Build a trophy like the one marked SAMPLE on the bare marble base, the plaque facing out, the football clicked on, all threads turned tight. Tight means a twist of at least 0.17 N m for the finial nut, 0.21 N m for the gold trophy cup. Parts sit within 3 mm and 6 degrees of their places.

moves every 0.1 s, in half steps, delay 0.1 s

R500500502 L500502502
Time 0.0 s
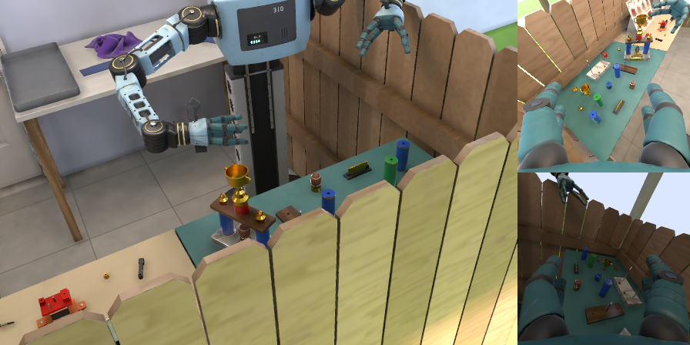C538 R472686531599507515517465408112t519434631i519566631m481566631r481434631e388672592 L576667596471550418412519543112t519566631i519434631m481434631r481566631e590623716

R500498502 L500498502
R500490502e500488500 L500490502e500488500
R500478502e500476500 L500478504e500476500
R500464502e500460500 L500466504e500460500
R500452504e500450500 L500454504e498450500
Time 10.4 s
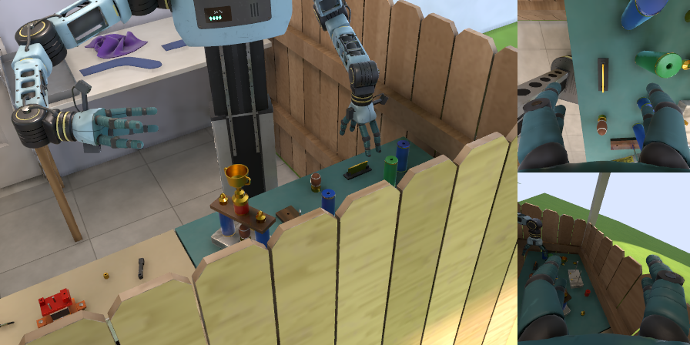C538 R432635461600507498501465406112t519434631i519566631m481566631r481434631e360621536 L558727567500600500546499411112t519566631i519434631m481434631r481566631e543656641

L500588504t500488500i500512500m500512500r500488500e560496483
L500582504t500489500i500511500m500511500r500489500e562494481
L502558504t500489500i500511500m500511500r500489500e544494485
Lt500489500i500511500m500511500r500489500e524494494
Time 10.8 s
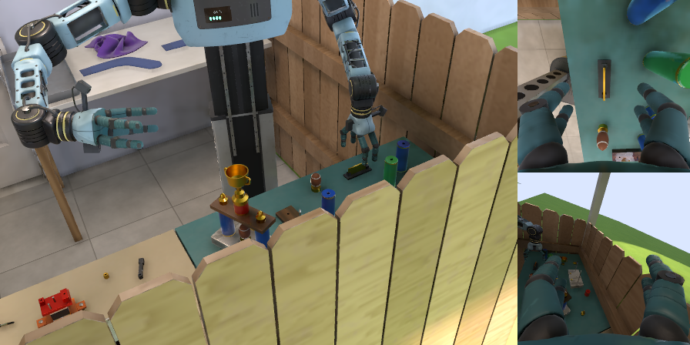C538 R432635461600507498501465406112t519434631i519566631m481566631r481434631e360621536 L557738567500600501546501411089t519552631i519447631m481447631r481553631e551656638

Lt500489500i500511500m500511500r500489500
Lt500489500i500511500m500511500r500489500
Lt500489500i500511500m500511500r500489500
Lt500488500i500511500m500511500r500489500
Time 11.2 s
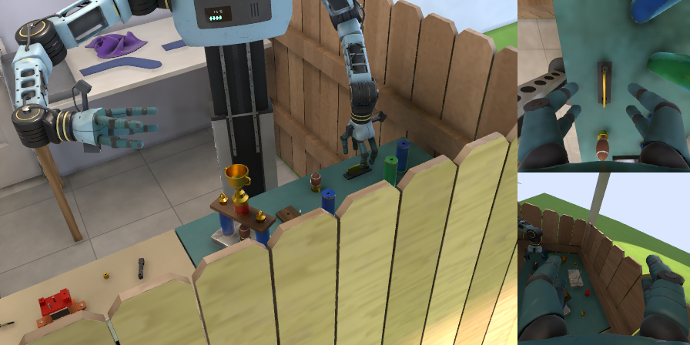C538 R432635461600507498501465406112t519434631i519566631m481566631r481434631e360621536 L558742568500600501546501411063t519538631i519459632m481459632r481541631e554656637

Lt500488500i500512500m500512500r500488500
Lt500488500i500512500m500512500r500488500
Lt500494499i500512499m500512499r500488499
Lt500496499i500506499m500506499r500494499
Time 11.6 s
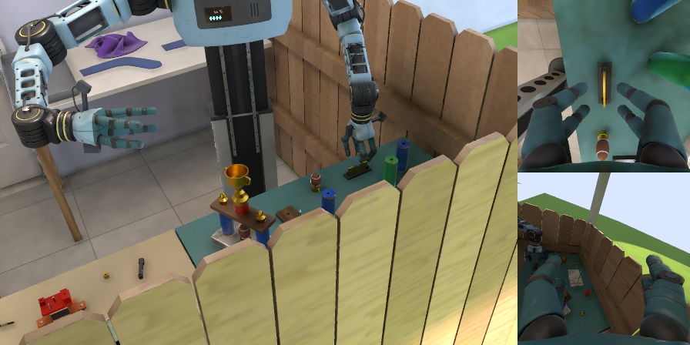C538 R432635461600507498501465406112t519434631i519566631m481566631r481434631e360621536 L558742568500600501546501411034t519523632i519473632m481473632r481527632e554656637

hold
L500510502t500492498i500510497m500510497r500490497
L502522500498498500500t500497500i500505499m500505499r500495499e508502494
L502538500t500491497i500515495m500515495r500485495e518502488
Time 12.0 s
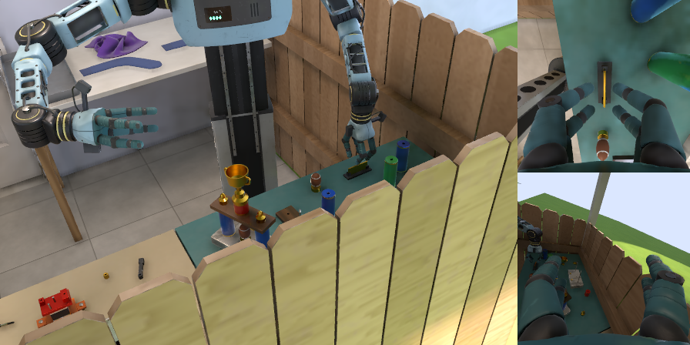C538 R432635461600507498501465406112t519434631i519566631m481566631r481434631e360621536 L558742568500600501546501411021t519518630i519481630m481481630r481520630e554656637

L504548500t500504501i500497501m500497501r500503501e522504482
L504550500i500495502m500495502r500505502
L502544502t500506502i500492503
L500532502
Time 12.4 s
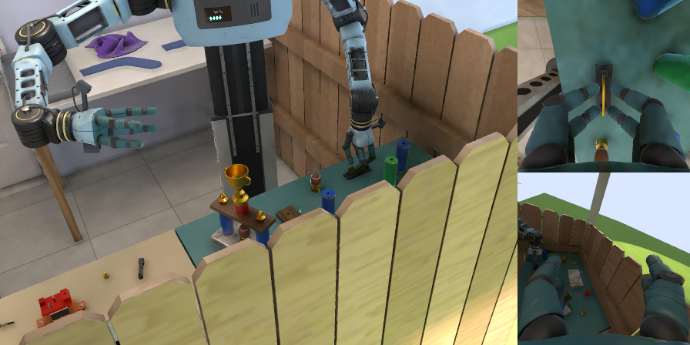C538 R432635461600507498501465406112t519434631i519566631m481566631r481434631e360621536 L558749567500600500547500412016t519517630i519485630m481485630r481515630e556657634

L500520502
hold
hold
hold
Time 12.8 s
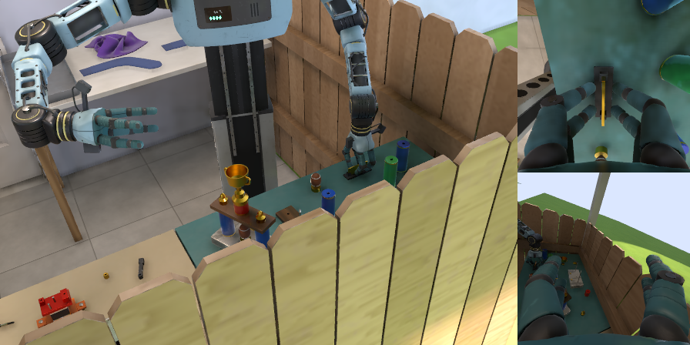C538 R432635461600507498501465406112t519434631i519566631m481566631r481434631e360621536 L558753567500600500547500412022t519519631i519481631m481482631r481518631e556658632

hold
Lt500495500i500505500m500504500r500496500
hold
Lt500495500i500505500m500505500r500496500
Lt500495500i500505500m500505500r500496500
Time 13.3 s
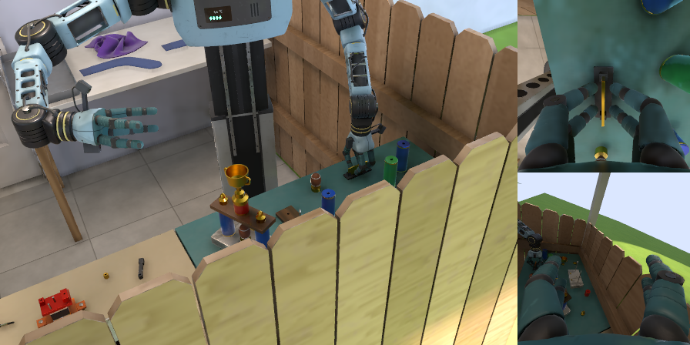C538 R432635461600507498501465406112t519434631i519566631m481566631r481434631e360621536 L558753567500600500547500412014t519515631i519485631m481485631r481516631e556658632

Lt500495500i500505500m500504500r500496500
Lt500495500i500505500m500505500r500496500
Lt500495500i500505500m500505500r500496500
Lt500495500i500505500m500505500r500496500
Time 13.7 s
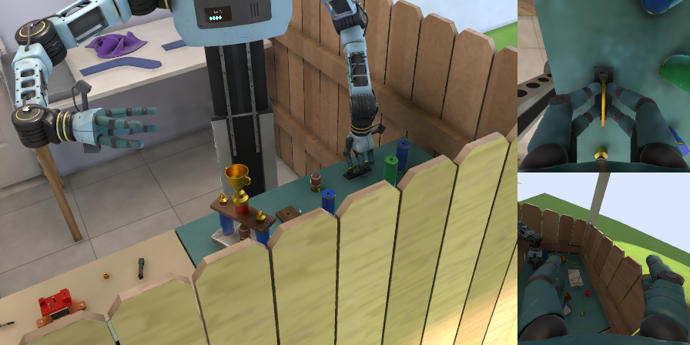C538 R432635461600507498501465406112t519434631i519566631m481566631r481434631e360621536 L558753567500600500547500412003t519509631i519490631m481490631r481511631e556658632

Lt500500499i500501500m500500501r500496500
Lt500501499i500500499m500499499r500495500
Lt500493497i500510496m500509496r500493497
Lt500483492i500525486m500525486r500479488
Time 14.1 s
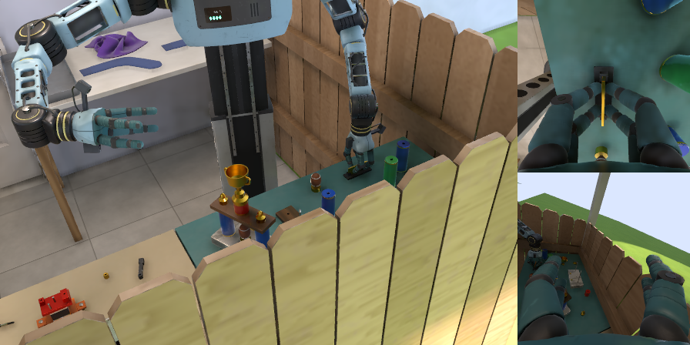C538 R432635461600507498501465406112t519434631i519566631m481566631r481434631e360621536 L558753567500600500547500412002t519509631i519491631m481490631r481508631e556658632

Lt500475485i500536474m500536475r500467475
Lt500474483i500539470m500538471r500464471
L500498502r500465472
L500490502
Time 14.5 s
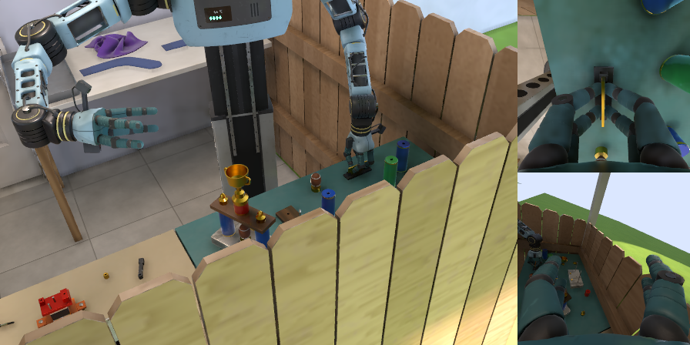C538 R432635461600507498501465406112t519434631i519566631m481566631r481434631e360621536 L558753567500600500547500412000t519506630i519493631m481493631r481506630e556658632

L502480502m500537472
L500474500
L500476502
L500484502
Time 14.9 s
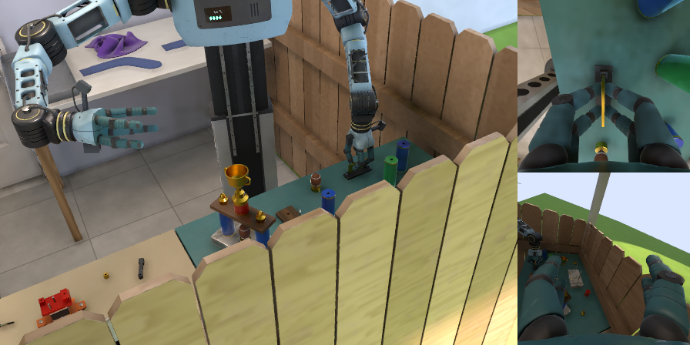C538 R432635461600507498501465406112t519434631i519566631m481566631r481434631e360621536 L558749567500600500547500412000t519506630i519493631m481493631r481506630e557657633

hold
hold
hold
hold
L500470498e502490510
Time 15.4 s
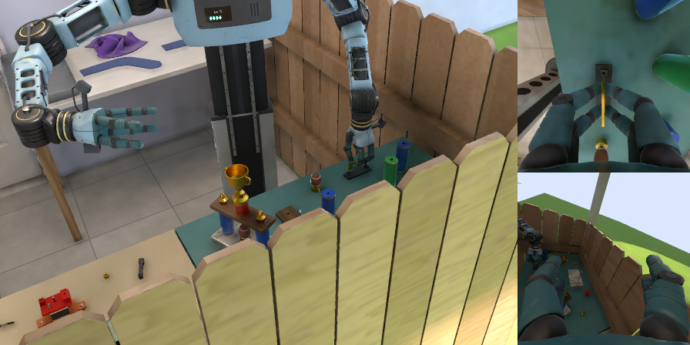C538 R432635461600507498501465406112t519434631i519566631m481566631r481434631e360621536 L558748567500600500547500412000t519506630i519493631m481493631r481506630e557656634

L500440488e508486512
L495430452e514504488
L490442414e515532450
L486464380e512556412
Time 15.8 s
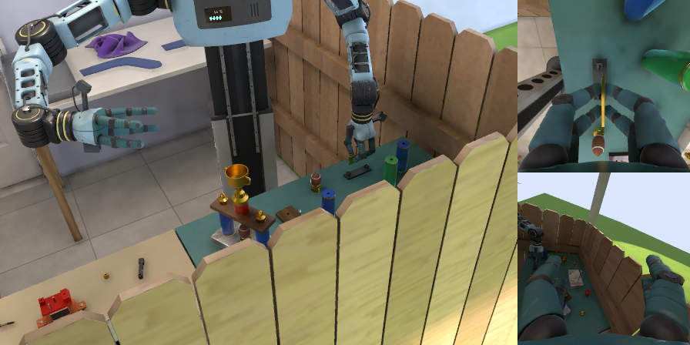C538 R432635461600507498501465406112t519434631i519566631m481566631r481434631e360621536 L557739563500600500547500412000t519506630i519493631m481493631r481506630e558655635

L483482366e506564390
L481494360500502500500e498562376
L481500358e492554370
L481502358e485544366
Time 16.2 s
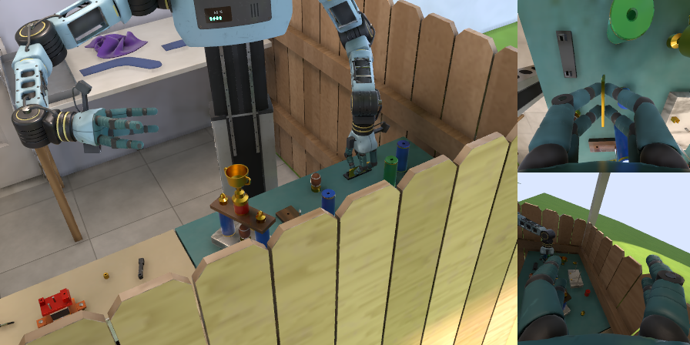C538 R432635460600507498500465406112t519434631i519566631m481566631r481434631e360621536 L555736542500600500546500411000t519506630i519493631m481493631r481506630e559665619

L481506360e481534362
L481510360e475524360
L481514360e471512361
L483516360e467500359
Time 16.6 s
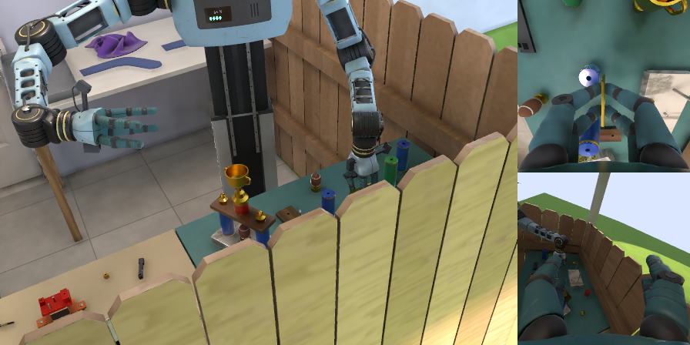C538 R432635461600507498500465406112t519434631i519566631m481566631r481434631e359621536 L552737518500600501546501411000t519506630i519493631m481493631r481506630e556671597

L483518366e465488363
L486516384
L488514408498500500500
L491508444
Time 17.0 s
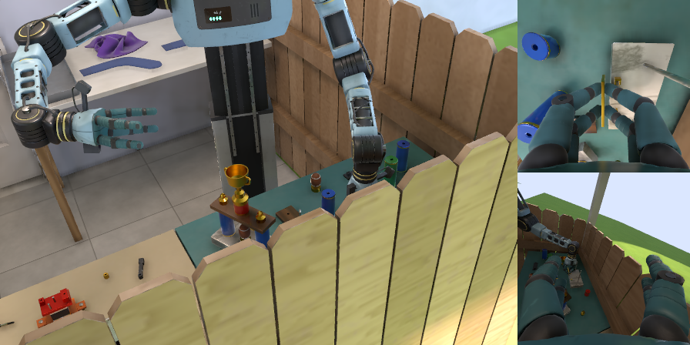C538 R432635460600507498500465406112t519434631i519566631m481566631r481434631e359621536 L549740497500600501546501411000t519506630i519493631m481493631r481506630e551671574

hold
hold
L500502500
hold
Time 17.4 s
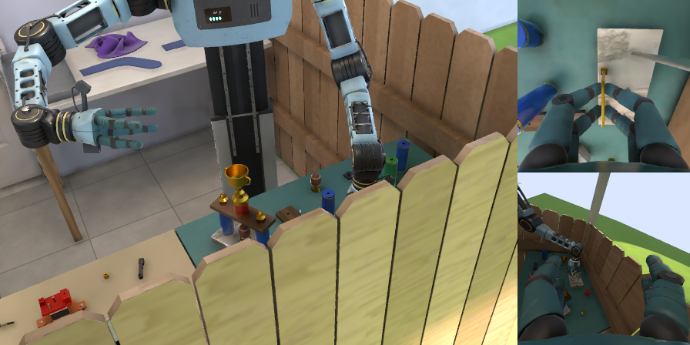C538 R432635461600507498500465406112t519434631i519566631m481566631r481434631e359621536 L548741492499600501546501411000t519506630i519493631m481493631r481506630e548668566

hold
hold
L504510500492502514500
L506516500486502526500
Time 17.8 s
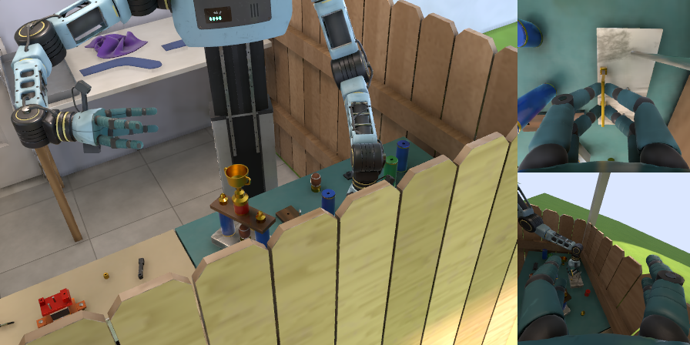C538 R432635461600507498500465406112t519434631i519566631m481566631r481434631e359621536 L548741491499600500546500411000t519506630i519493631m481493631r481506630e548668566

L508520502488502526500
L506518502492500516500
L504512502
L500508504
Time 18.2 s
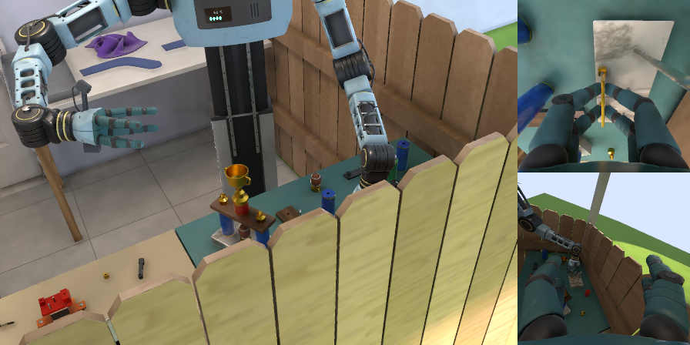C538 R432635461600507498501465406112t519434631i519566631m481566631r481434631e359621536 L549743491487599495545501411000t519506630i519493631m481493631r481506630e550668568

hold
L498506506
hold
L498508508
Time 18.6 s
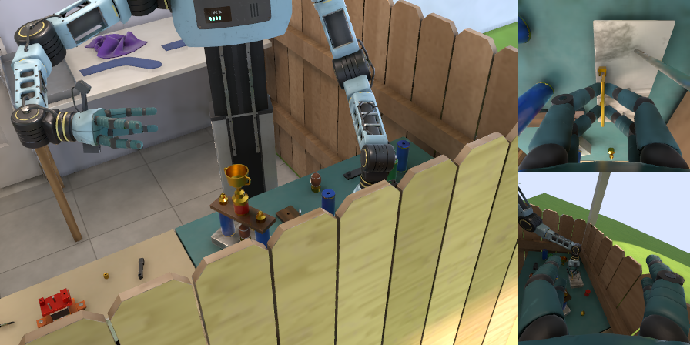C538 R431635461600507498500465406112t519434631i519566631m481566631r481434631e359621536 L548744491487599494545501411000t519506630i519493631m481493631r481506630e550669568

L500510506500498500500
L504512502502496498500t500475484i500538469r500466473
L504512502504494496500
L504512502506494494500
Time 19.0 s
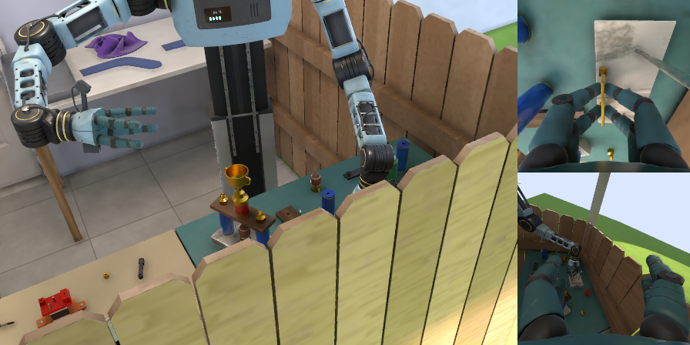C538 R431635461600507498500465406112t519434631i519566631m481566631r481434631e359621536 L548744491488599494546500411000t519506630i519493631m481493631r481506630e550669568

L504514502506496492500
L504514502504496492500
L502512502504500494500
L502512504502506496500
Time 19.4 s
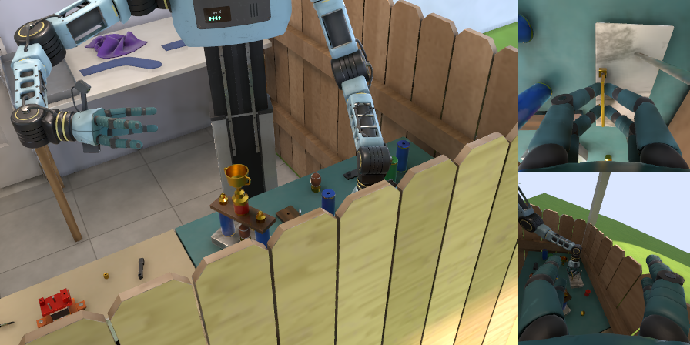C538 R431635461600507498500465406112t519434631i519566631m481566631r481434631e359621536 L548744491493600497548501412000t519506630i519493631m481493631r481506630e549668566

L502512506502510498500
L502512506502510498500
L502512506502510498500
L502512506502510498500
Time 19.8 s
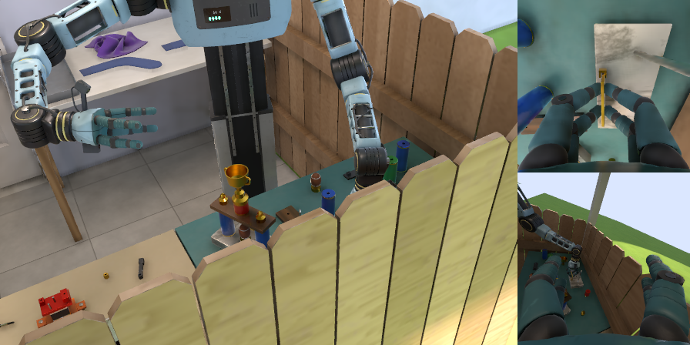C538 R431635461600507498500465406112t519434631i519566631m481566631r481434631e359621536 L548745491496600499544501410000t519506630i519493631m481493631r481506630e548668565

L500512504500504498500
L502512502500496500500
L502512502500492500500
L502514500502490500500
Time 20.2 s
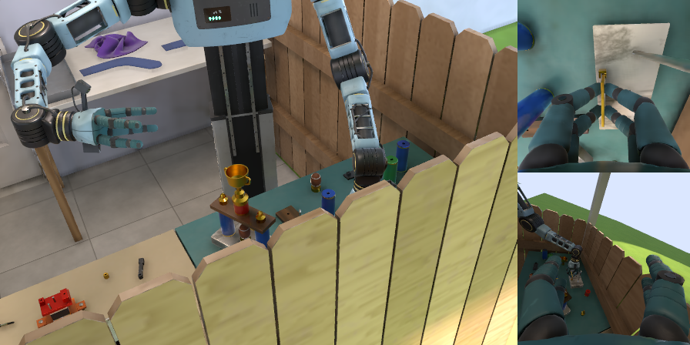C538 R431635461600507498500465406112t519434631i519566631m481566631r481434631e359621536 L548745491497600499543501410000t519506630i519493631m481493631r481506630e548668565

L500518500502494498500
L500522502502498498500
L500524502502502498500i500538471m500537471r500466473
L500526502
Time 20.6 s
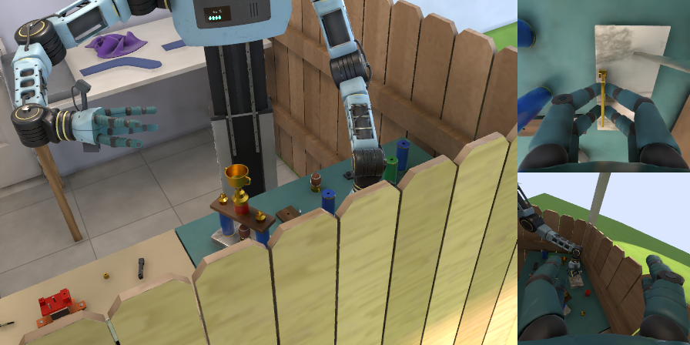C538 R431635461600507498500465406112t519434631i519566631m481566631r481434631e360621536 L548745491498600500546501411000t519506630i519493631m481493631r481506630e548667564

hold
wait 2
L500514502
L500502502
L500490502
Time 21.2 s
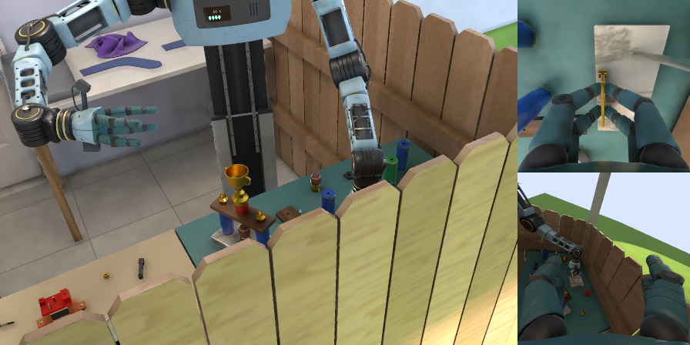C538 R431635461600507498500465406112t519434631i519566631m481566631r481434631e360621536 L548745491499600500545501411000t519506630i519493631m481493630r481506630e548667563

L500480502
L500478504
hold
hold
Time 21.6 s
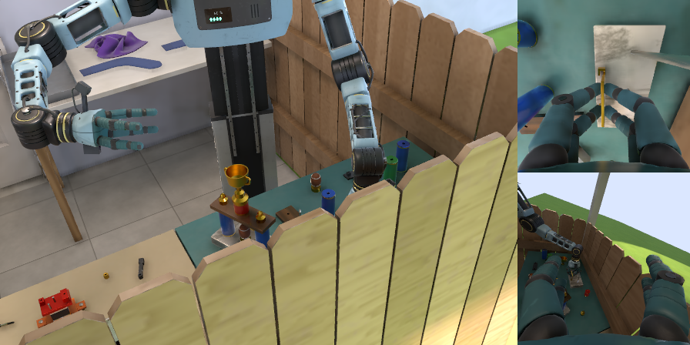C538 R432635460600507498500465406112t519434631i519566631m481566631r481434631e359621536 L548743491499600501545501411000t519506630i519493631m481493630r481506630e548668565

hold
hold
hold
hold
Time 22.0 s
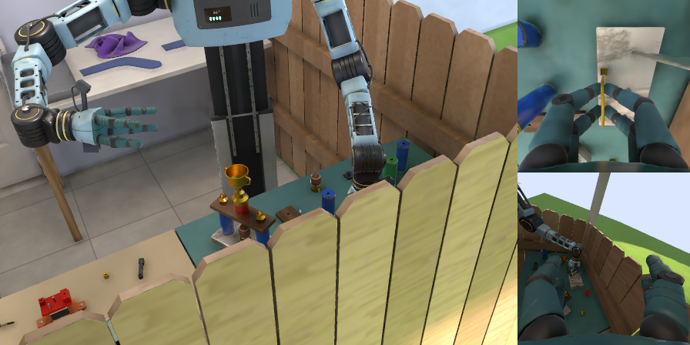C538 R431635461600507498500465406112t519434631i519566631m481566631r481434631e359621536 L548741491499600501545501411000t519506630i519493631m481493630r481506630e549668565

hold
L504506506492500514500
L506512508486500524500
L508514506486500524500
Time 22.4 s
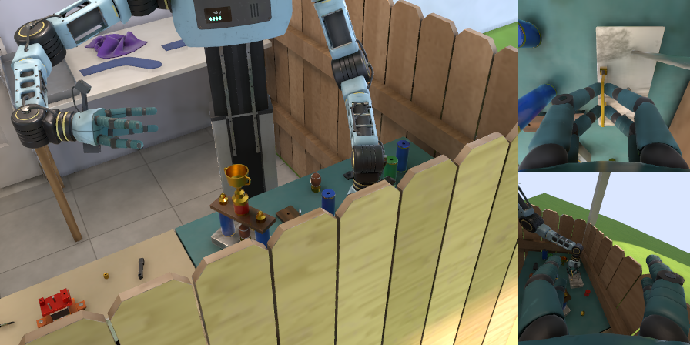C538 R431635461600507498501465406112t519434631i519566631m481566631r481434631e359621536 L548742491497600500545501411000t519506630i519493631m481493630r481506630e549668566

L506514504
L504510502
L502508500
L502506498
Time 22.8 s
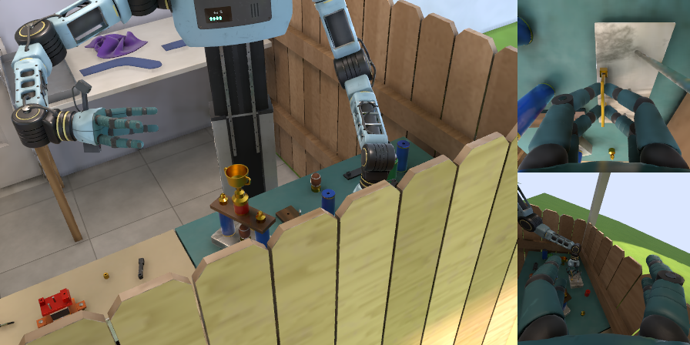C538 R432635461600507498501465406112t519434631i519566631m481566631r481434631e359621536 L549744492487599495545501411000t519506630i519493631m481493630r481506630e550669568

hold
L504504496
hold
L504506498500500498500
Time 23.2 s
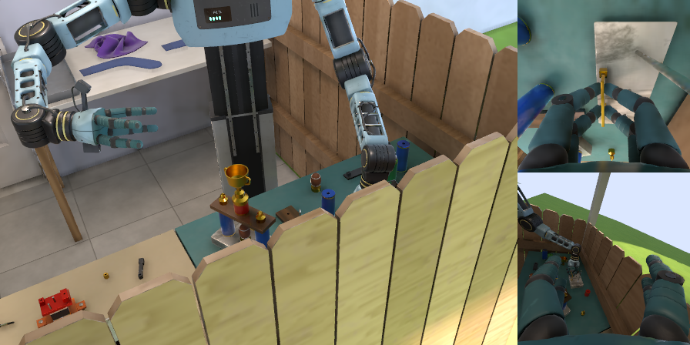C538 R431635461600507498500465406112t519434631i519566631m481566631r481434631e359621536 L549744492487599495545501411000t519506630i519492631m481493630r481506630e550668568

L504508500500498496500
L504508502502496494500
L504506500502496492500
L504506500504496490500
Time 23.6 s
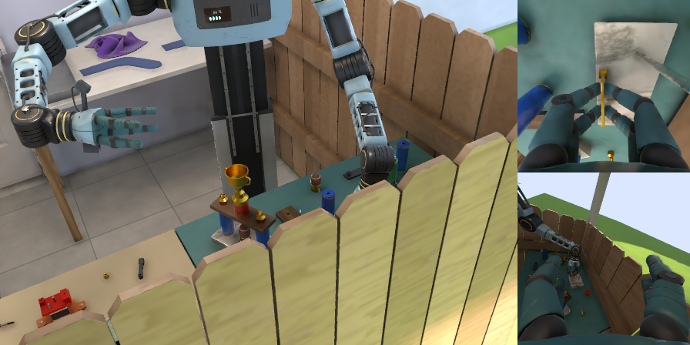C538 R431635461600507498500465406112t519434631i519566631m481566631r481434631e359621536 L549745491488599495546501411000t519505629i519492631m481493630r481506630e550668567

L504506500504498490500
L502504500504500492500
L502504502502506494500
L500504502502508496500
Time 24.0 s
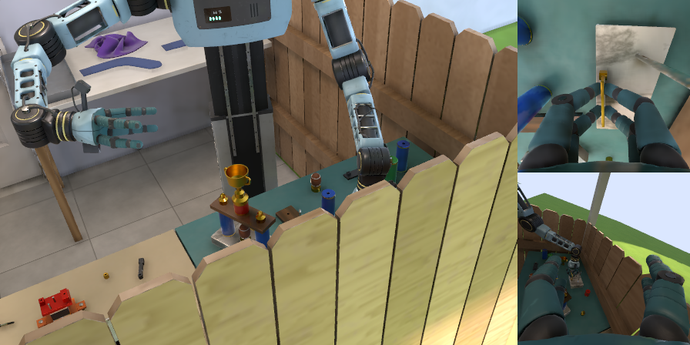C538 R431635461600507498500465406112t519434631i519566631m481566631r481434631e359621536 L549745491493600497548501412000t519506630i519492631m481493630r481506630e549668566

L500504504502512496500
L500504504502512496500
L500506504502512496500
L500506502502504496500
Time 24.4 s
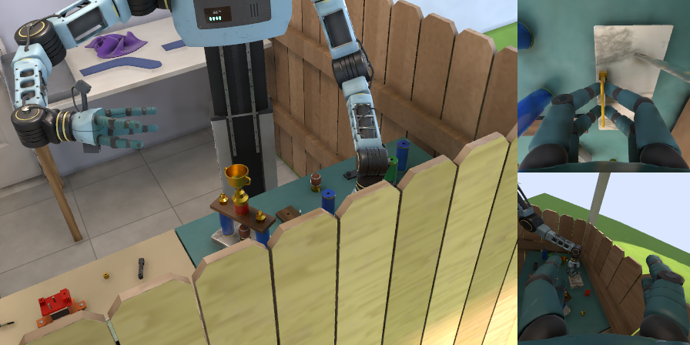C538 R432635461600507498500465406112t519434631i519566631m481566631r481434631e359621536 L549745492495600499543501410000t519505629i519492631m481493630r481506630e549668566

L502504500500496496500
L502504500500492496500
L502506498500490498500
L502508498502496498500
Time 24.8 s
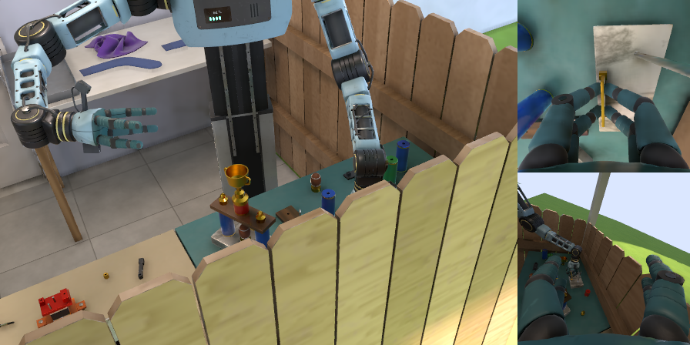C538 R431635461600507498500465406112t519434631i519566631m481566631r481434631e359621536 L549746492497600499544501410000t519506630i519492631m481493630r481506630e549668565

L500512498502500496500i500539469
L500514498
hold
L502508500
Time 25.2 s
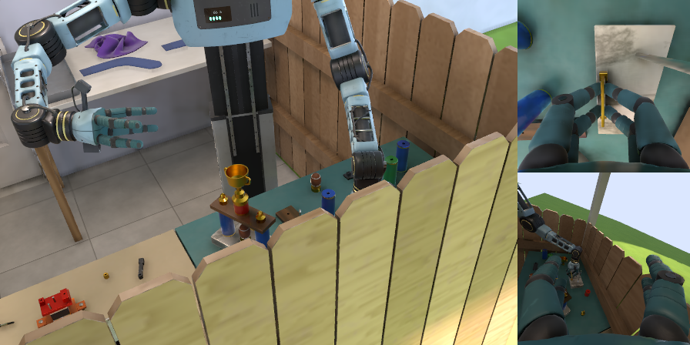C538 R432635461600507498500465406112t519434631i519566631m481566631r481434631e359621536 L548747492499600500545501411000t519506630i519493631m481493630r481506630e548667564

hold
hold
hold
hold
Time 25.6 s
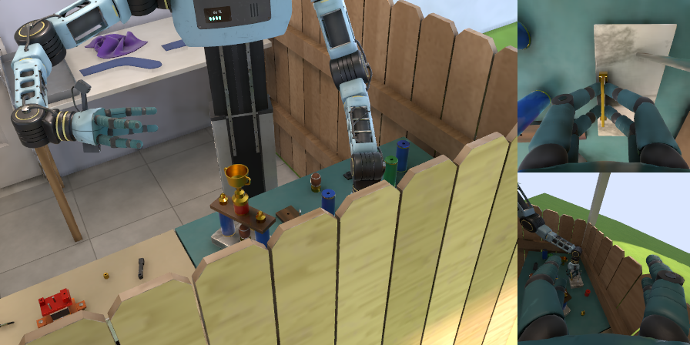C538 R431635461600507498500465406112t519434631i519566631m481566631r481434631e359621536 L548748491499600501544501410000t519506630i519493631m481493630r481506630e547667563

Lt500487494i500522488m500521489r500480489
Lt500501500i500501500m500501500r500501500
Lt500502500i500498500m500498500r500502500
Lt500504500i500496500m500496500r500504500
Lt500507500i500493499m500493499r500506500
